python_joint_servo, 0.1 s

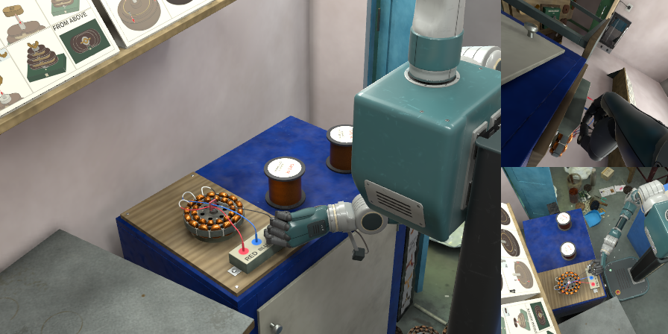R joints -16 32 -38 115 22 1 -90, 395 8 48, 98 12 -18, -12 99 4, 0, tips 18 39 107, 19 54 108, 6 45 63, -11 43 56, -22 42 51. Torso joints 854. Base. Camera -381 820 969, 59 -58 -56, -73 -68 -5
arm.servo_j([-0.283, 0.564, -0.659, 2.015, 0.380, 0.020, -1.572])
arm.gripper.move(0.000)
arm.move_thumb(0.018, 0.039, 0.107)
arm.move_index(0.019, 0.054, 0.108)
arm.move_middle(0.006, 0.045, 0.063)
arm.move_ring(-0.011, 0.043, 0.056)
arm.move_little(-0.022, 0.042, 0.051)
torso.move(0.854)
base.move(0.000, 0.000, 0.000)

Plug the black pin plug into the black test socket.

arm.servo_j([-0.283, 0.563, -0.660, 2.012, 0.379, 0.020, -1.572])
arm.move_thumb(0.019, 0.047, 0.102)
arm.move_index(0.020, 0.047, 0.104)
arm.move_little(-0.021, 0.042, 0.052)
